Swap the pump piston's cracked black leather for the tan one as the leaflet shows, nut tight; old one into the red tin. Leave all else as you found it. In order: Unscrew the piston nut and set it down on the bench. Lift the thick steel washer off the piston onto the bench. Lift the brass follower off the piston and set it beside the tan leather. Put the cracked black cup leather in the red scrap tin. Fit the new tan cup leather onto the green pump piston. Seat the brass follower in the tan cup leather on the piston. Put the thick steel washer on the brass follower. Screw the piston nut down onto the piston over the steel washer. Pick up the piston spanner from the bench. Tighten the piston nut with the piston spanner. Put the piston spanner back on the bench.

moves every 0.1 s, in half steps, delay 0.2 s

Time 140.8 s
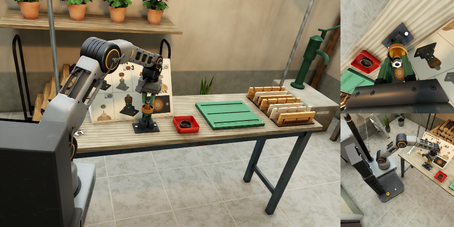C532 R500660524500600500400500502025e462584453

R500500500500394500486
R500500500500428500500
R500500500500466500500
R500500500500488500500
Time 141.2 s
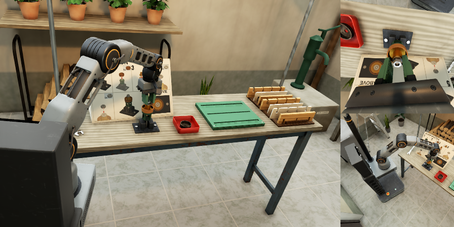C532 R500660524500600500421500439025e462584453

R500500500500502500500
R500500500500544500500
R500500500500588500500
R500500500500610500493
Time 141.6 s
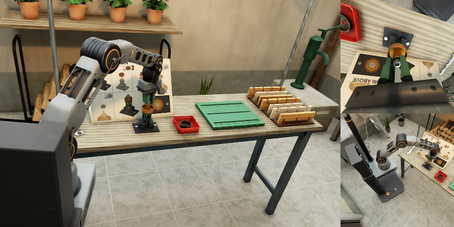C532 R500660524500600500419500442017e462584453

R500500500500614500500
R500500500500614500500
R500500500500614500500
R500500500500614500500
